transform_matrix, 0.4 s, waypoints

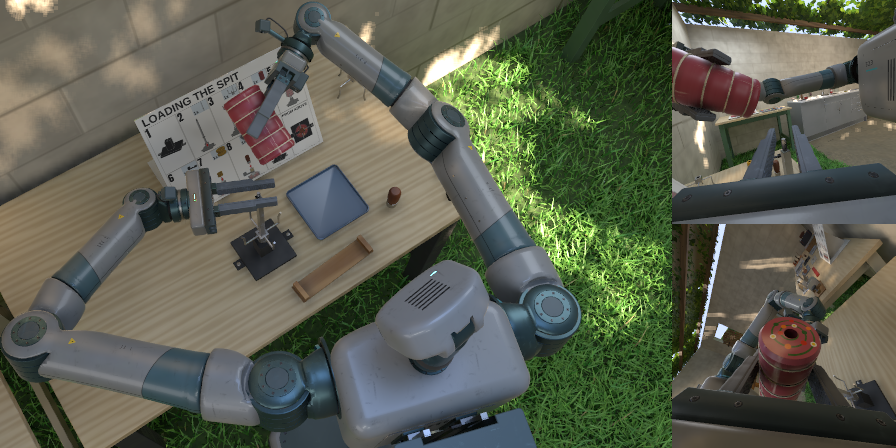R 584 173 1139, -70 66 -25, 42 11 -90, 71. L 493 158 1043, -11 -99 2, -99 11 0, 30. Base. Camera -117 276 2338, 36 -16 -92, -27 -96 6
right matrix: 0.569 0.425 -0.704 0.584 0.741 0.107 0.663 0.173 0.357 -0.899 -0.254 1.139; gripper: 0.071
left matrix: 0.000 -0.994 -0.108 0.493 0.024 0.108 -0.994 0.158 1.000 -0.003 0.024 1.043; gripper: 0.030
base: 0.000 0.000 0.000

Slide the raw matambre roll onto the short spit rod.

right matrix: 0.512 0.417 -0.751 0.561 0.780 0.141 0.610 0.224 0.360 -0.898 -0.253 1.133; gripper: 0.070
left matrix: -0.001 -0.994 -0.107 0.493 0.023 0.107 -0.994 0.159 1.000 -0.003 0.023 1.043
